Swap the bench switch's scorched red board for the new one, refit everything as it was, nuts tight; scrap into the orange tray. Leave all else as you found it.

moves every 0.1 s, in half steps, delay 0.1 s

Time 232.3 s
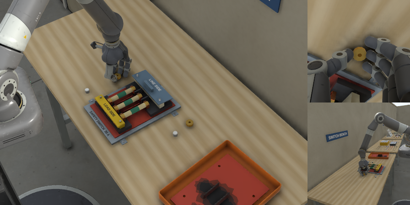C549 R446852602500600500544500590024t500477675i530519677m500525679r470519677e410698566

hold
Rt500507498i500499500r500499500
R500498500
R500488500
R501474498
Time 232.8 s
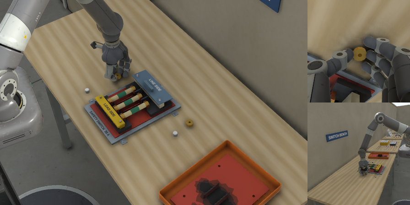C549 R446851602500600500544500590024t500478675i530518677m500525679r470517677e410697566

R503454497500494500500
R506438496500484500500
R513436494500468500500
R519446487500450500500
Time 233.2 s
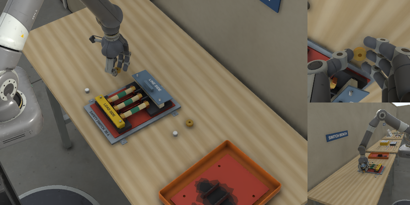C549 R448838601500600500526500596024t500478675i530518677m500525679r470517677e408689560

R527458484502432501500
R531468483502422501500
R534472480502418501500
R534470482502416501500
